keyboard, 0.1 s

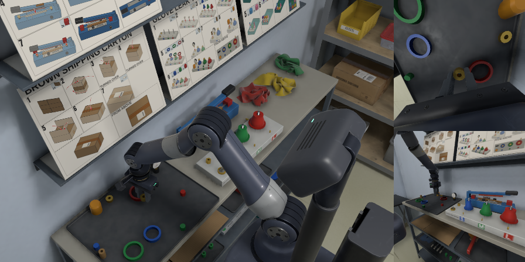R -189 1201 857, 0 100 0, -87 0 49, 26. Base. Camera 2114, 0 71 70, 100 0 0

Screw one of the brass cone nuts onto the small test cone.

> d18 r5 w15 q2 x10
